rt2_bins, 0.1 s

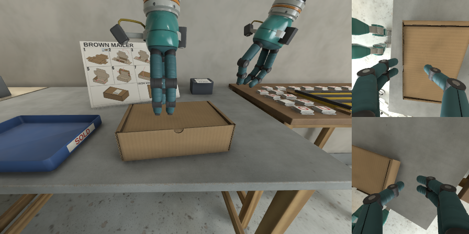R 580 -201 148, 12 25 -96, 49 -85 -16, 25, tips 0 -22 145, 12 21 147, -12 21 146. L 452 26 128, -10 2 -99, 99 12 -10, 54, tips 0 38 146, 12 -34 147, -12 -34 147. Base. Head 0 26. Camera 197 0 219, 90 0 -44, 0 -100 0

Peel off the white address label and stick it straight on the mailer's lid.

0 137 126 128 117 118 140 198 128 128 128 128 128 128 128 128 128 130 138 132 124 127 126 163 128 127 128 128 129 128 128 129 128 128 128 128 128 128
